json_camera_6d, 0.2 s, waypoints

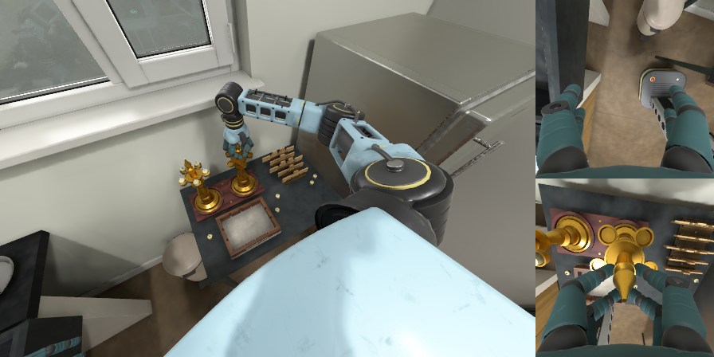R -107 -98 683, -1 57 82, 80 -49 35, 21, tips 18 -19 131, 19 19 131, -19 9 128, -19 -9 128. L -483 425 378, 0 58 82, 73 -56 39, 112, tips 19 66 131, 19 -66 131, -19 -66 131, -19 66 131. Base. Head -43 55. Camera 764, 0 -57 -82
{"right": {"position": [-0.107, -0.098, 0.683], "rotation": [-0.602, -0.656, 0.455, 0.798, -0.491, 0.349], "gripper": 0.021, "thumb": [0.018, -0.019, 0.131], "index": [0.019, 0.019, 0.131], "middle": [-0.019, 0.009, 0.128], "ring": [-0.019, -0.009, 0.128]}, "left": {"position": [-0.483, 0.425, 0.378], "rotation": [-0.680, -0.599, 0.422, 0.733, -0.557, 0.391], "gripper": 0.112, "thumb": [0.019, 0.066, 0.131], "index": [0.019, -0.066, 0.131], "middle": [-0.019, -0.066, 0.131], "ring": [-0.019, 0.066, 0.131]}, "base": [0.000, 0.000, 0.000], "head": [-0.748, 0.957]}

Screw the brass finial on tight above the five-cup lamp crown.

{"right": {"position": [-0.116, -0.095, 0.682], "rotation": [-0.123, -0.814, 0.568, 0.992, -0.099, 0.073], "gripper": 0.006, "thumb": [0.018, -0.014, 0.130], "index": [0.019, 0.009, 0.128], "middle": [-0.019, 0.011, 0.129], "ring": [-0.019, -0.012, 0.129]}, "left": {"position": [-0.483, 0.425, 0.378], "rotation": [-0.680, -0.599, 0.421, 0.733, -0.557, 0.391], "gripper": 0.112, "thumb": [0.019, 0.066, 0.131], "index": [0.019, -0.066, 0.131], "middle": [-0.019, -0.066, 0.131], "ring": [-0.019, 0.066, 0.131]}, "base": [0.000, 0.000, 0.000], "head": [-0.748, 0.957]}
